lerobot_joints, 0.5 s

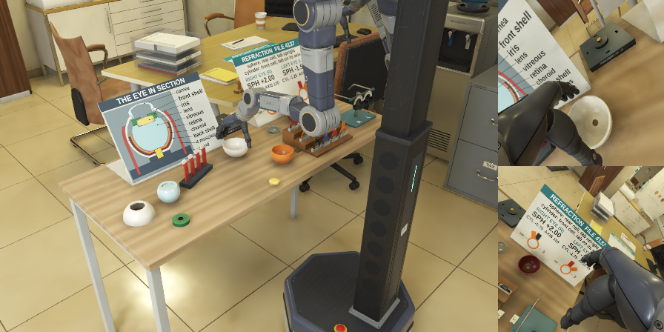R joints 95 23 -57 129 41 -103 -12, 348 -349 348, 0 0 -100, 100 0 0, 96, tips 15 -12 123, 21 106 124, 4 106 125, -13 107 122, -28 104 102. L joints -18 -3 7 82 -9 -44 16, 454 142 60, 0 0 -100, -100 1 0, 96, tips 15 17 120, 21 -111 121, 4 -111 123, -13 -112 119, -27 -104 102. Torso joints 780. Base. Camera -599 1264 891, 56 -64 -52, -76 -65 -2
{"right_j1.pos": 95.2, "right_j2.pos": 23.2, "right_j3.pos": -56.6, "right_j4.pos": 129.2, "right_j5.pos": 40.6, "right_j6.pos": -102.6, "right_j7.pos": -11.8, "right_grip.pos": 100, "right_thumb_x.pos": 14.9, "right_thumb_y.pos": -12.0, "right_thumb_z.pos": 123.1, "right_index_x.pos": 21.1, "right_index_y.pos": 105.6, "right_index_z.pos": 124.2, "right_middle_x.pos": 3.9, "right_middle_y.pos": 106.3, "right_middle_z.pos": 125.3, "right_ring_x.pos": -12.5, "right_ring_y.pos": 106.7, "right_ring_z.pos": 121.6, "right_little_x.pos": -28.2, "right_little_y.pos": 104.4, "right_little_z.pos": 102.2, "left_j1.pos": -18.2, "left_j2.pos": -2.6, "left_j3.pos": 6.6, "left_j4.pos": 82.4, "left_j5.pos": -9.4, "left_j6.pos": -43.9, "left_j7.pos": 15.9, "left_grip.pos": 100, "left_thumb_x.pos": 14.9, "left_thumb_y.pos": 17.4, "left_thumb_z.pos": 120.4, "left_index_x.pos": 21.0, "left_index_y.pos": -110.6, "left_index_z.pos": 121.4, "left_middle_x.pos": 4.0, "left_middle_y.pos": -111.2, "left_middle_z.pos": 122.8, "left_ring_x.pos": -12.6, "left_ring_y.pos": -112.1, "left_ring_z.pos": 118.8, "left_little_x.pos": -27.2, "left_little_y.pos": -104.0, "left_little_z.pos": 102.3, "t1.pos": 779.5, "forward.pos": 0.0, "left.pos": 0.0, "turn_left.pos": 0.0}

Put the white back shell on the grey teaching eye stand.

{"right_j1.pos": 95.2, "right_j2.pos": 23.2, "right_j3.pos": -56.6, "right_j4.pos": 129.2, "right_j5.pos": 40.6, "right_j6.pos": -102.7, "right_j7.pos": -11.9, "right_grip.pos": 100, "right_thumb_x.pos": 14.9, "right_thumb_y.pos": -12.0, "right_thumb_z.pos": 123.1, "right_index_x.pos": 21.1, "right_index_y.pos": 105.6, "right_index_z.pos": 124.3, "right_middle_x.pos": 3.9, "right_middle_y.pos": 106.3, "right_middle_z.pos": 125.3, "right_ring_x.pos": -12.6, "right_ring_y.pos": 106.7, "right_ring_z.pos": 121.6, "right_little_x.pos": -28.2, "right_little_y.pos": 104.3, "right_little_z.pos": 102.2, "left_j1.pos": -18.1, "left_j2.pos": -2.3, "left_j3.pos": 6.5, "left_j4.pos": 79.6, "left_j5.pos": -9.9, "left_j6.pos": -41.4, "left_j7.pos": 16.5, "left_grip.pos": 100, "left_thumb_x.pos": 14.9, "left_thumb_y.pos": 17.5, "left_thumb_z.pos": 120.3, "left_index_x.pos": 21.0, "left_index_y.pos": -110.6, "left_index_z.pos": 122.1, "left_middle_x.pos": 4.0, "left_middle_y.pos": -111.5, "left_middle_z.pos": 123.2, "left_ring_x.pos": -12.6, "left_ring_y.pos": -112.1, "left_ring_z.pos": 118.8, "left_little_x.pos": -27.1, "left_little_y.pos": -106.2, "left_little_z.pos": 100.1, "t1.pos": 779.6, "forward.pos": -0.2, "left.pos": 0.2, "turn_left.pos": 0.0}
